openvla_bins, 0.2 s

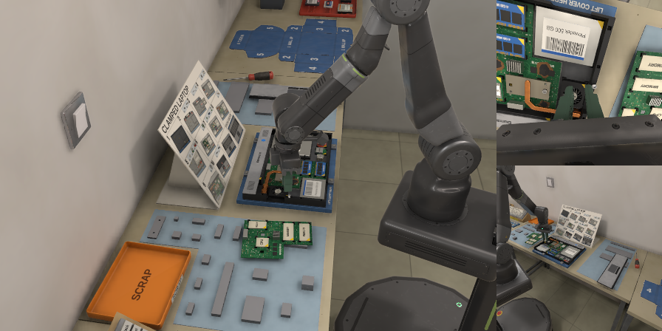R 104 50 1389, 2 80 60, 11 60 -79, 17. Base. Camera 1744, -2 -80 -60

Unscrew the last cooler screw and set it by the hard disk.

127 124 132 130 192 177 39 128 128 128
